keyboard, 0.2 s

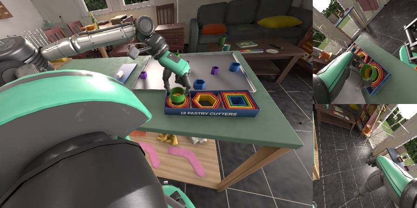R 469 -11 -87, 0 100 -1, 84 1 55, 96, tips 15 -12 123, 21 106 124, 4 106 125, -13 107 122, -28 104 102. L 40 272 331, 0 100 -1, -90 1 44, 33, tips 15 -13 124, 15 -78 125, 6 -45 62, -10 -43 56, -22 -42 51. Base. Head 57 40. Camera 355, -10 70 71, 99 14 0

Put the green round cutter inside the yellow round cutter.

L> d1 f8 x15
